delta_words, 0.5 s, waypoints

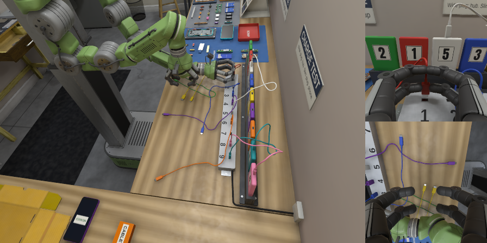R -77 599 674, 0 100 1, -98 0 17, 36, tips 19 -26 130, 18 26 131, -18 26 131, -18 -26 131. L 162 670 801, 98 5 -18, -18 0 -98, 0, tips 18 6 129, 18 -6 129, -18 -14 130, -18 13 129. Base. Camera 756, -11 78 61, 99 14 0

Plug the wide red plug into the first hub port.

R right 0 tipaway 0t500500500i500500500m500501500r500500500 L right 2 down 12 away 1 tipaway 0t501480483i500530472m500532474r500469474 B500500500
